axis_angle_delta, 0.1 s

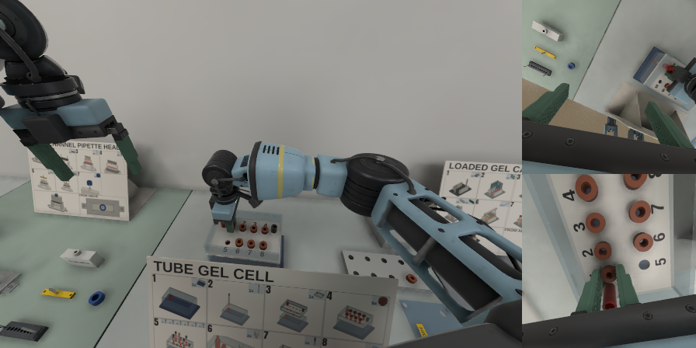R 497 18 964, 1 -1 -100, -96 28 -1, 21. L 470 239 1213, 0 0 -100, 0 -100 0, 110. Base. Camera 156 -14 1405, 79 -13 -60, -17 -99 0

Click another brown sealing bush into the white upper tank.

right position: 0.0 0.0 0.0; rotation: -0.90 0.26 0.34 0.2; gripper: 0.0
left position: 0.0 0.0 -0.1
base: 0.0 0.0 0.0
